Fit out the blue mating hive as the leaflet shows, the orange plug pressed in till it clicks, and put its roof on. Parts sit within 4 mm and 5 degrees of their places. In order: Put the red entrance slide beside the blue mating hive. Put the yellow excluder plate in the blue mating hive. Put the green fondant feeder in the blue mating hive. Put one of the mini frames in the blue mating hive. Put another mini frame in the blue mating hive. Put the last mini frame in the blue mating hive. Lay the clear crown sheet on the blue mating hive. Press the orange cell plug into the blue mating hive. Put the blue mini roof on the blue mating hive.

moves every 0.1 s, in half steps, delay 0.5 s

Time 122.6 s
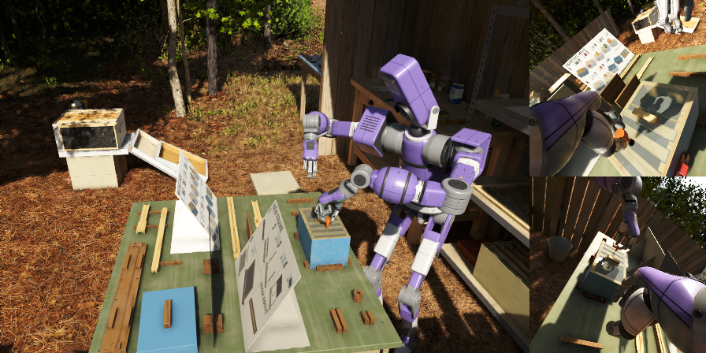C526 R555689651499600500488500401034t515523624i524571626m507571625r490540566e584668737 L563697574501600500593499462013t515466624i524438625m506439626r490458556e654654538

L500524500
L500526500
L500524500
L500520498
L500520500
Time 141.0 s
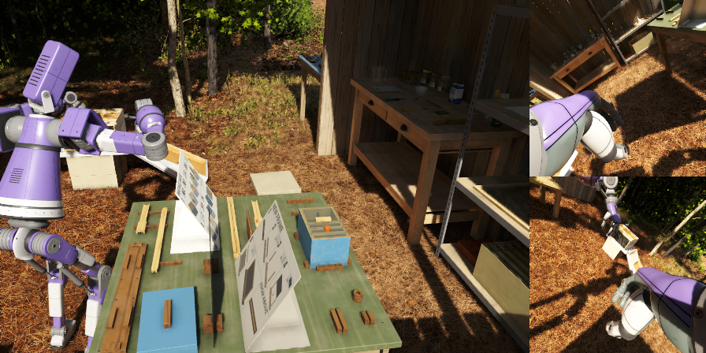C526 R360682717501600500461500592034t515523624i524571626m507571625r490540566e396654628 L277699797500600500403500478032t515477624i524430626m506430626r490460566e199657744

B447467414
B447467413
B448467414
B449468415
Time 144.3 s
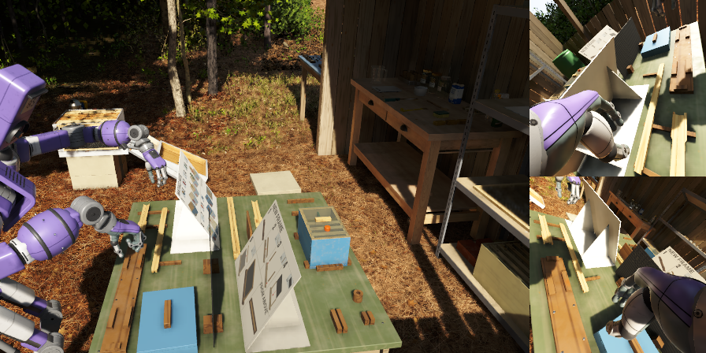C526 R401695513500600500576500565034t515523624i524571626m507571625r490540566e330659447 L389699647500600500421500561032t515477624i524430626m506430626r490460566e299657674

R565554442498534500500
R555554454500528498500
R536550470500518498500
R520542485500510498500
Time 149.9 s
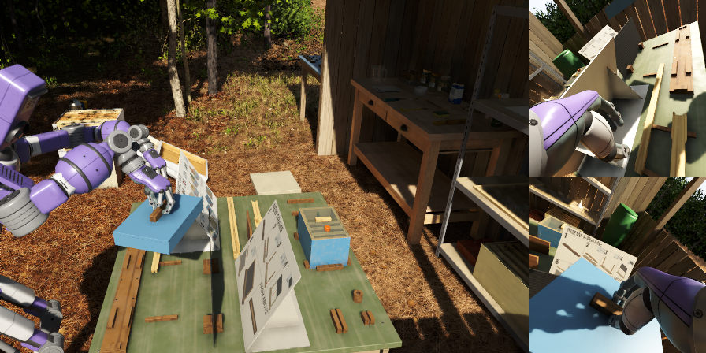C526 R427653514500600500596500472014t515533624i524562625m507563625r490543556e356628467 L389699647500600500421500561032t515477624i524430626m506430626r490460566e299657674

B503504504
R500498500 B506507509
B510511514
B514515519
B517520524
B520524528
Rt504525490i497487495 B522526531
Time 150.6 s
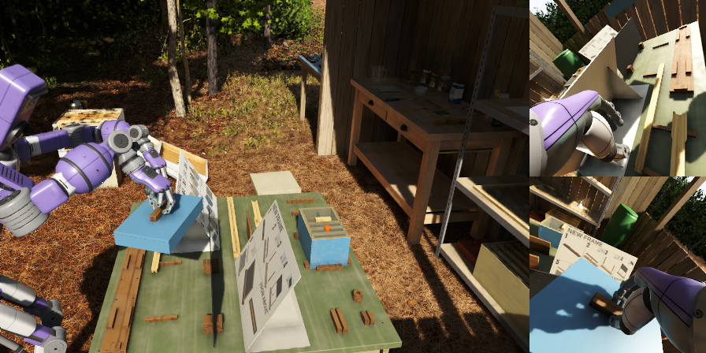C526 R427653516500600500596500473014t515533624i524562625m507563625r490543556e357628469 L389699648500600500420500560032t515477624i524430626m506430626r490460566e298657676

B524529535
B527533540
B529536543
Rt504526489i498486495m499487494 B531537545
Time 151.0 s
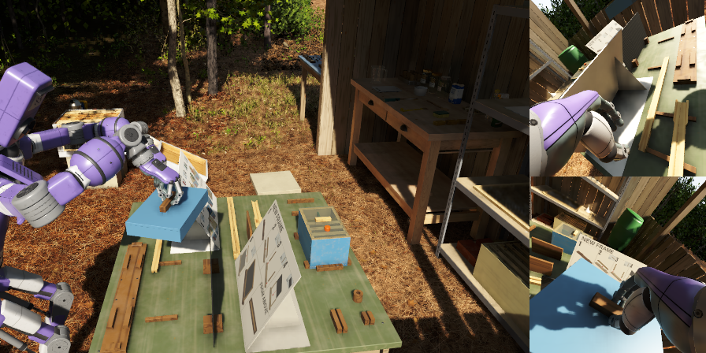C526 R432653534500600500598500478014t515533624i524562625m507563625r490543556e365628485 L385699664500600500417500555032t515477624i524430626m506430626r490460566e292657687

B532540547
B532540548
B533542549
B534542550
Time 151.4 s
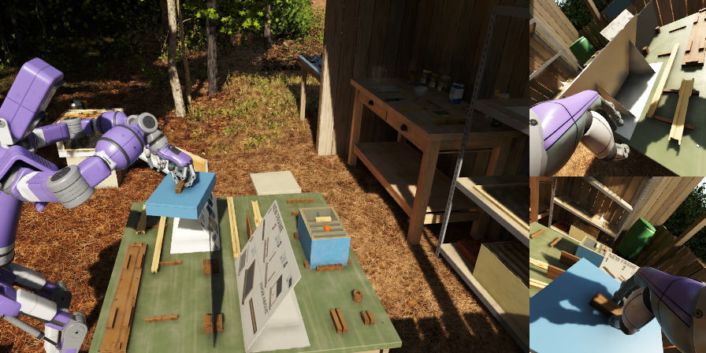C526 R437653567500600500599500489014t515533624i524562625m507563625r490543556e376628513 L377699692500600500411500546032t515477624i524430626m506430626r490460566e282657706

B535542550
B534542550
B534542550
B533541549
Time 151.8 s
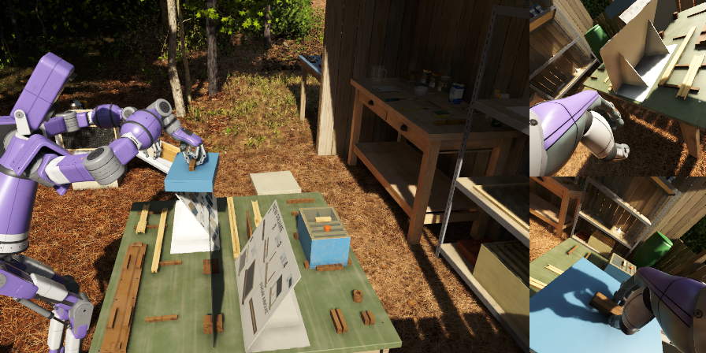C526 R438653612500600500600500502014t515533624i524562625m507563625r490543556e385628550 L361699727500600500406500534032t515477624i524430626m506430626r490460566e265657728

B532539547
B530537545
B529535543
B526532538
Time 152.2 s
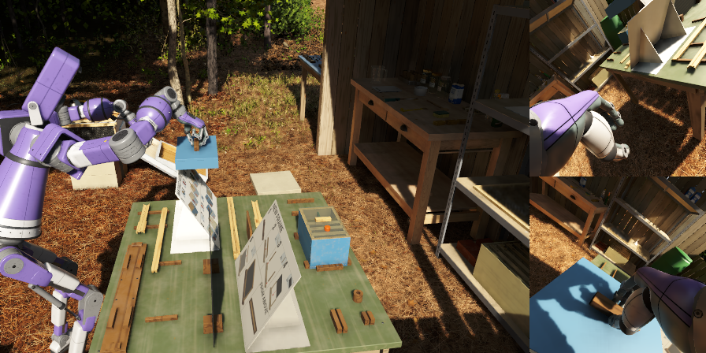C526 R432653658500600500599500517014t515533624i524562625m507563625r490543556e389628589 L341699761500600500402500520032t515477624i524430626m506430626r490460566e245657748

B525530535
B522526532
B520523528
B516519524
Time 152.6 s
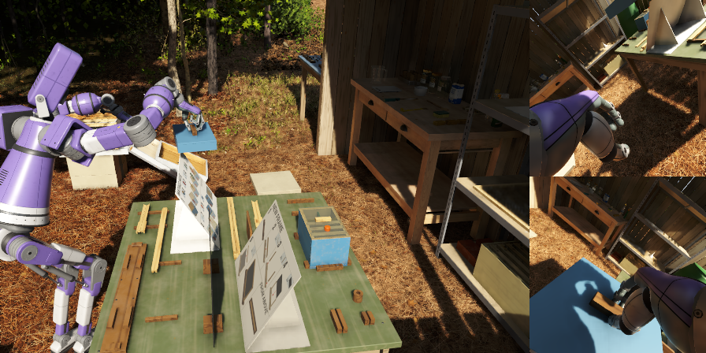C526 R421653700500600500596500530014t515533624i524562625m507563625r490543556e388628624 L317699789500600500400500507032t515477624i524430626m506430626r490460566e224657763

B513515518
B509511514
B506507509
B503503504
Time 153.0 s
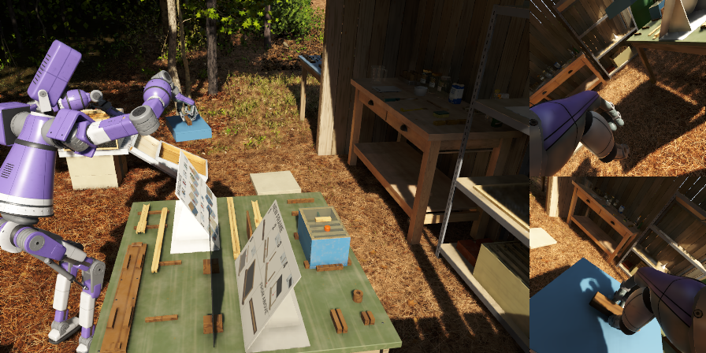C526 R410653729500600500592500539014t515533624i524562625m507563625r490543556e384628649 L297699808500600500400500497032t515477624i524430626m506430626r490460566e208657772

B506503495
B515506482
B527511468
B539515455
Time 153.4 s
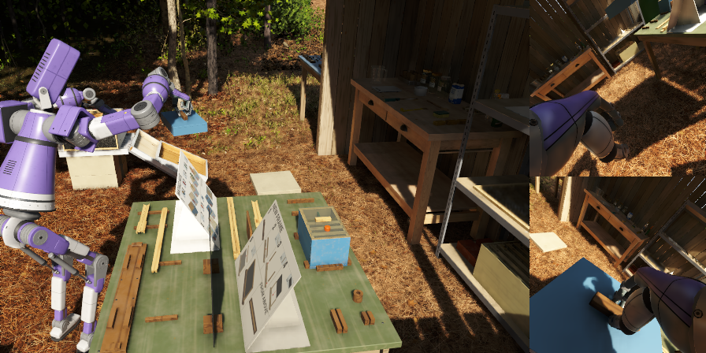C526 R403653743500600500590500543014t515533624i524562625m507563625r490543556e382628661 L286699816500600500400500492032t515477624i524430626m506430626r490460566e200657776

B549518446
B557520437
B562522430
B564523427
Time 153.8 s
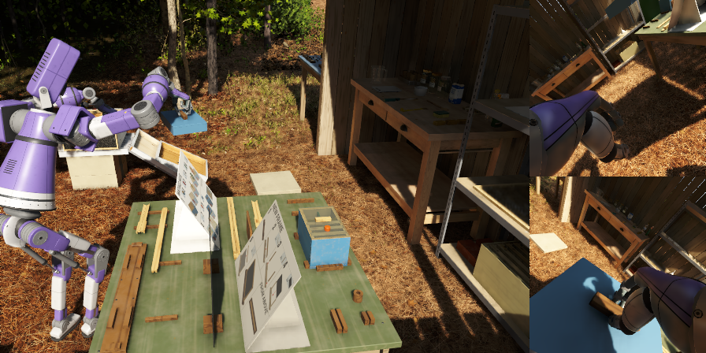C526 R404653742500600501591500541014t515533624i524562625m507563625r490543556e381628661 L290698819500600500400500495032t515477624i524430626m506430626r490460566e205657784

B564522427
B563522428
B557520435
B549518443
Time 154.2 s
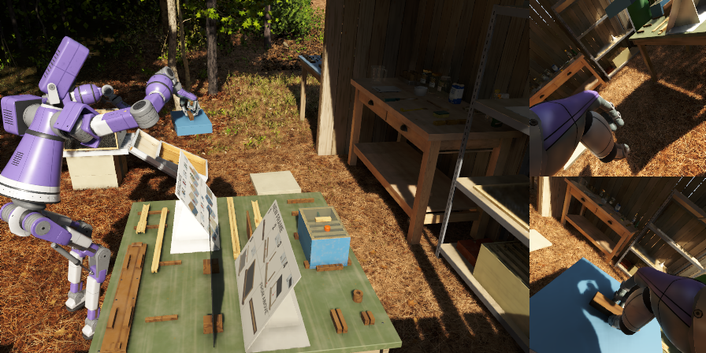C526 R416653740500600500597500526014t515533624i524562625m507563625r490543556e380628663 L316698834500600500401500511032t515477624i524430626m506430626r490460566e228657815

B542515451
B532512463
B519507479
B508503490
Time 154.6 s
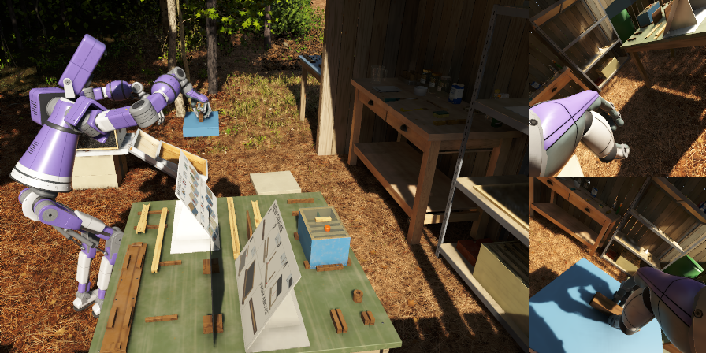C526 R431653734500600500600500505014t515533624i524562625m507562625r490543556e379628665 L352699846500600500405500531032t515477624i524430626m506430626r490460566e261657844

B507501491
B517502482
B531503469
B543505456
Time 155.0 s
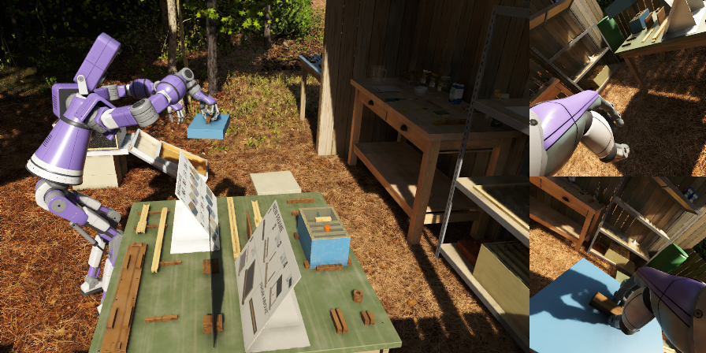C526 R439653728500600500600500492014t515533624i524562625m507562625r490543556e379628666 L375699850500600500410500543032t515477624i524430626m506430626r490460566e282657857

B553505446
B561505438
B565505433
B568505429
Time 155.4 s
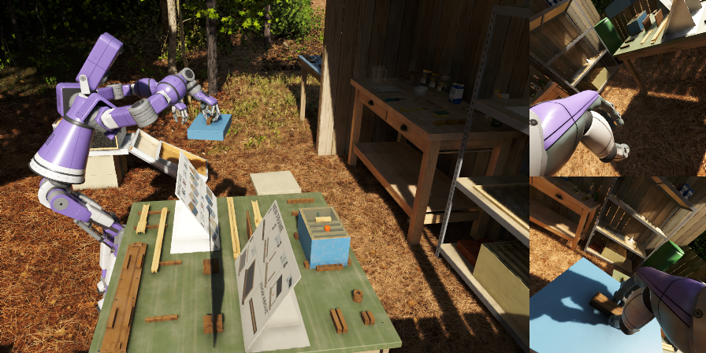C526 R441652723500600501599500488014t515533624i524562625m507562625r490543556e380628665 L382698848501600500412501547032t515477624i524430626m506430626r490460566e293657861

B567505430
B566504431
B561504436
B553504445
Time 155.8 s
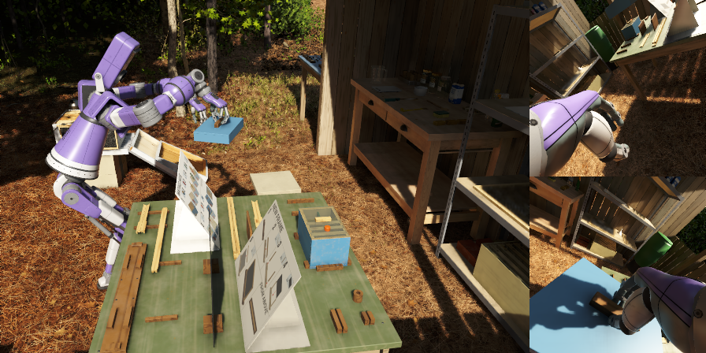C526 R455653712500600500596500473014t515533624i524562625m507562625r490543556e385628663 L416698844500600500420500560032t515477624i524430626m506430626r490460566e332657871

B544504454
B533503465
B521502478
B510501490
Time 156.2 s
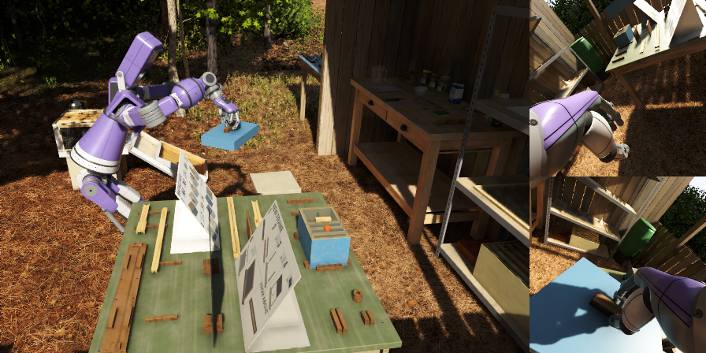C526 R469653694500600500589500454014t515533624i524562625m507562625r490543556e390628660 L457699831500600500434500575032t515477624i524430626m506430626r490460566e379657874

B505500498
B509500500
B517500500
B527501500
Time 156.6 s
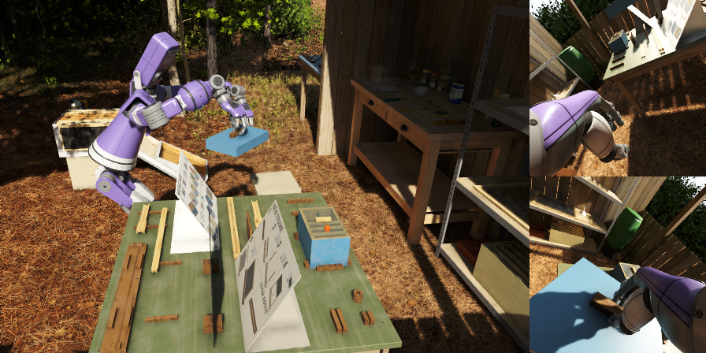C526 R475653681500600500583500444014t515533624i524562625m507562625r490543556e393628657 L481699819500600500443500582032t515477624i524430626m506430626r490460566e404657872

B534501500
B541500499
B547500499
B552500499
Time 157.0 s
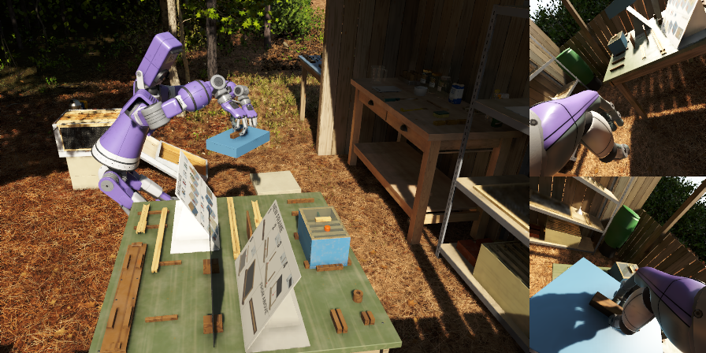C526 R476653680500600500582500443014t515533624i524562625m507562625r490543556e396628658 L483698817501600500444500583032t515477624i524430626m506430626r490460566e408657872

B557500499
B562500499
Rt502527489i498487495m498486493 B566500499
B570500498
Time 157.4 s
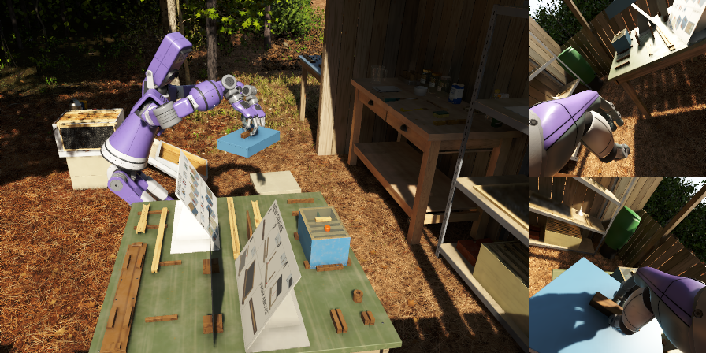C526 R492653682500600500582500443014t515533624i524562625m507562625r490543556e412628660 L498699819500600500444500583032t515477624i524430626m506430626r490460566e425657874

B572499498
B575500499
Rt504528488i498486495 B576500499
Rt504529488 B577500499
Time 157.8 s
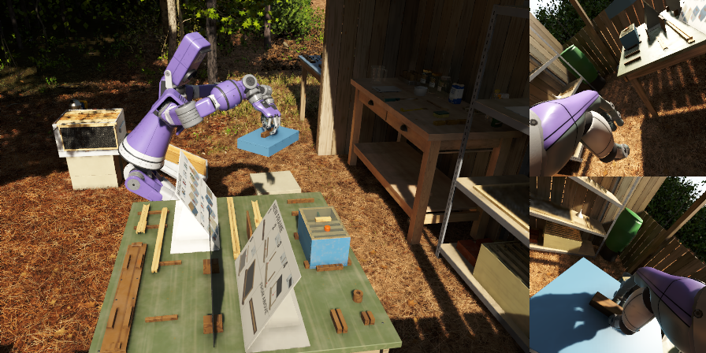C526 R516653684500600500582500442014t515533624i524562625m507562625r490543556e437628663 L523699822500600500444500583032t515477624i524430626m506430626r490460566e450657877

B576500498
B574500499
B572500499
B570500499
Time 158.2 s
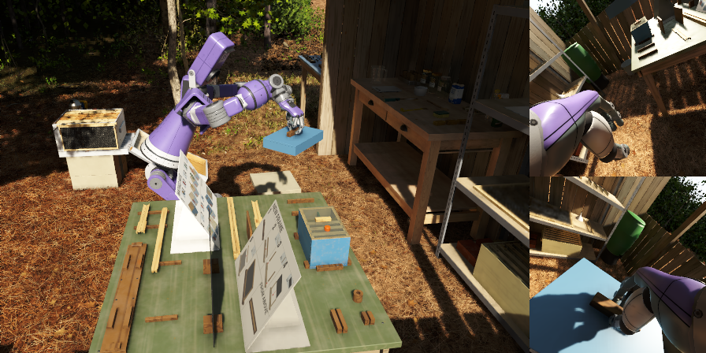C526 R545653687500600500582500442014t514533624i524562625m505562625r490543556e466628666 L553699825500600500445500583032t515477624i524430626m506430626r490460566e480657880

B567500498
B563500499
B557500499
B551500499
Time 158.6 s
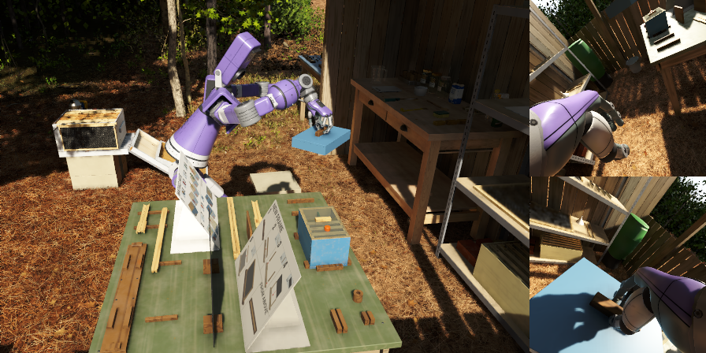C526 R576653690500600500581500442014t514533624i524562625m505562625r490543556e497628669 L584699828500600500445500584032t515477624i524430626m506430626r490460566e512657883

B545500499
B539500500
B533500500
B525500499
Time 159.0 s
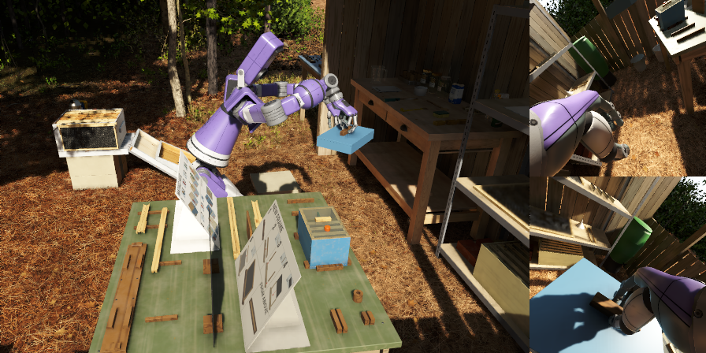C526 R603653693500600500581500442014t514533624i524562625m505562625r490543556e522628672 L612699830500600500445500584032t515477624i524430626m506430626r490460566e538657886

B518500499
B510500500
B504500499
B504501495
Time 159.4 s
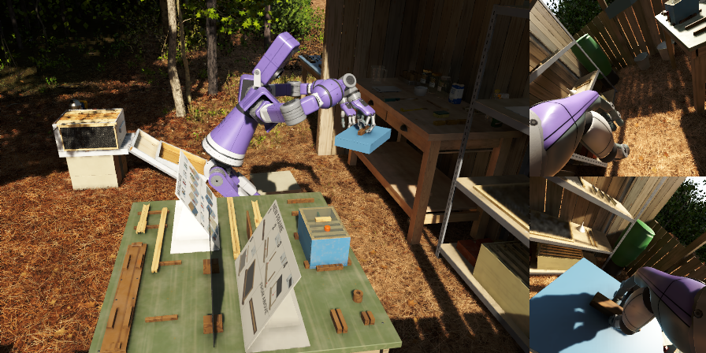C526 R621653694500600500581500441014t514533624i524562625m505562625r490543556e539628673 L629699832500600500446500584032t515477624i524430626m506430626r490460566e555657888

B508503490
B514505484
B519507477
Rt503528488 B524509471
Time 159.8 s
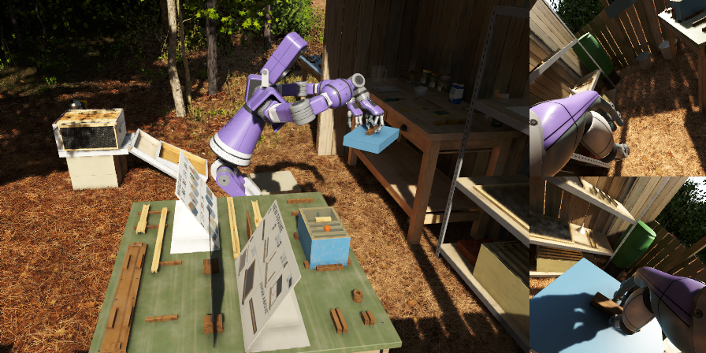C526 R627653695500600500581500441014t514533624i524562625m505562625r490543556e544628674 L636699832500600500446500584032t515477624i524430626m506430626r490460566e560657888

B529511465
B534512460
B538513454
B543515449
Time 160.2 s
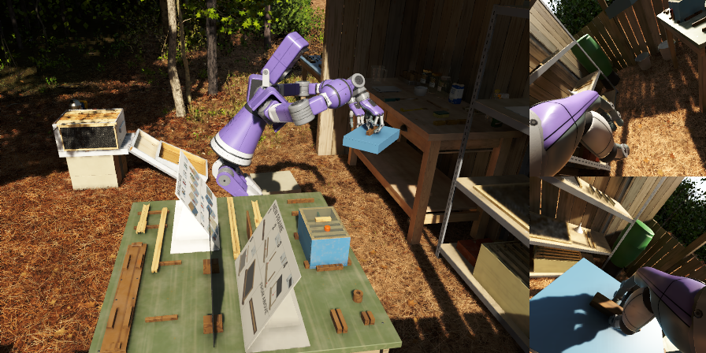C526 R627653692500600500579500439014t514533624i524562625m505562625r490543556e543628674 L641699829500600500449500586032t515477624i524430626m506430626r490460566e569657887

B546516445
B550517440
B553517436
B558519430
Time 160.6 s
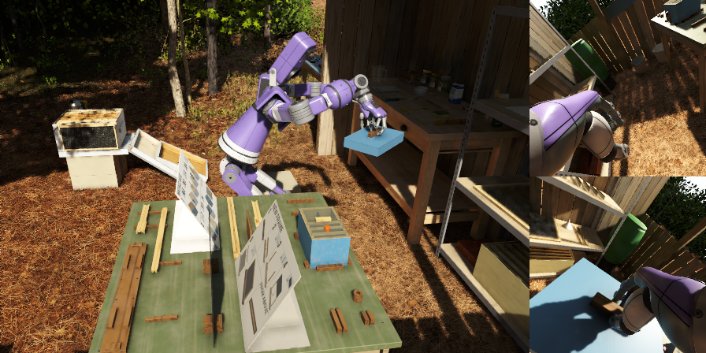C526 R628653684500600500572500431014t514533624i524562625m505562625r490543556e543628674 L656699819500600500458500591032t515477624i524430626m506430626r490460566e593657883

B562520426
B563520424
B566521421
B569522417
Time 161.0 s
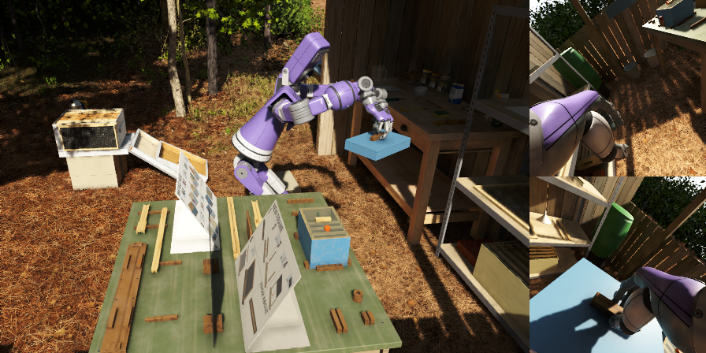C526 R628653671500600500560500420014t514533624i524562625m505562625r490543556e543628675 L678699799500600500473500596032t515477624i524430626m506430626r490460566e627657873

B571522415
B572522414
B575523411
B576523409
